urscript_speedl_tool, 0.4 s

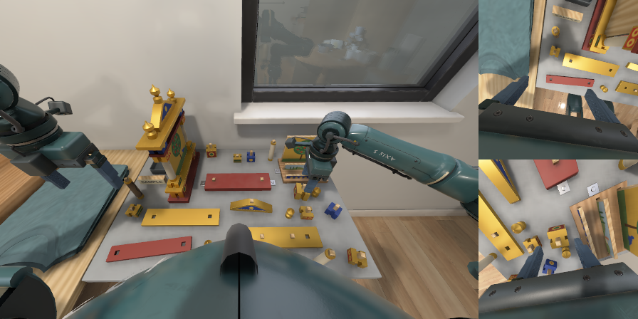R 224 426 319, 0 100 1, 18 -1 98, 62. L -330 285 209, 0 100 0, 100 0 0, 110. Base. Head 0 46. Camera 516, 0 72 70, 100 0 0

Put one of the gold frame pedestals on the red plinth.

speedl(in_tool([-0.002, -0.001, 0.020, 0.00, 0.00, 0.00]), a=5) # right
rq_move(112) # right
speedl(in_tool([0.000, 0.000, 0.000, 0.00, 0.00, 0.00]), a=5) # left
rq_move(0) # left
set_base([0.000, 0.000, 0.000])
set_head([0.00, 0.00])
